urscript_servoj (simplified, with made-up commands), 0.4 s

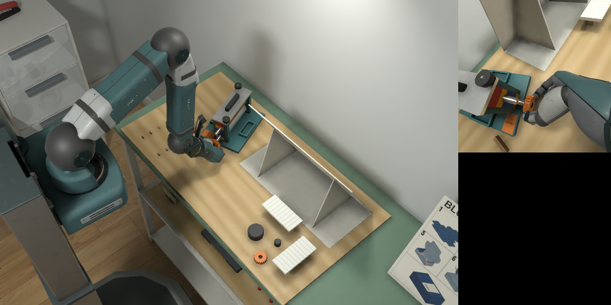R joints -9 65 123 -44 100, 514 107 51, 45 68 -59, 37 -74 -57, 19, tips 15 23 124, 15 70 126, 6 44 67. Torso joints 855. Base. Camera -62 -895 1467, 33 52 -78, 83 -56 -2
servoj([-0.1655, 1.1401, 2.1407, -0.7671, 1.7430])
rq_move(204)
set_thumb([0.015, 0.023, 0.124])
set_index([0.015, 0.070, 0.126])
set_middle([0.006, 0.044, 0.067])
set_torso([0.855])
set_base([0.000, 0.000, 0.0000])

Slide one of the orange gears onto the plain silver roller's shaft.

servoj([-0.1703, 1.1412, 2.1246, -0.7544, 1.7481])
rq_move(245)
set_thumb([0.016, 0.029, 0.123])
set_index([0.016, 0.064, 0.125])
set_middle([0.006, 0.044, 0.066])
set_base([0.000, 0.000, -0.0001])
